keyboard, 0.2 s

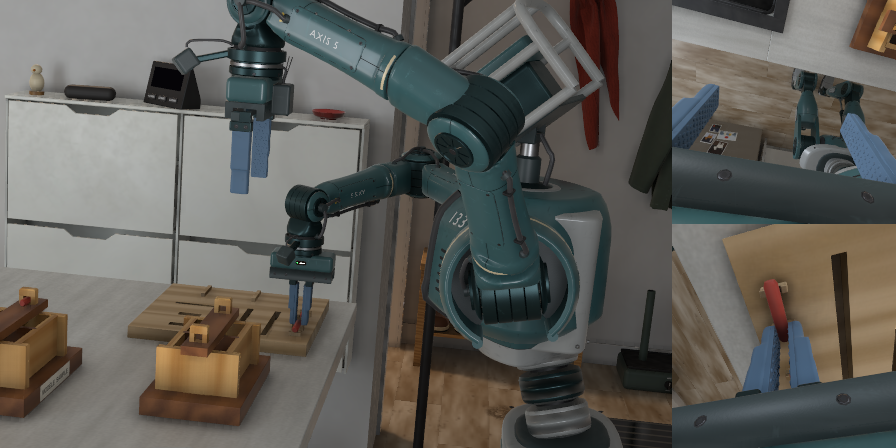R -25 589 1936, 0 100 0, -99 0 13, 10. L -88 233 1337, 0 100 0, 12 0 99, 110. Base. Camera 1545, 1 21 98, 100 -7 0

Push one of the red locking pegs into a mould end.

R> r5 x10
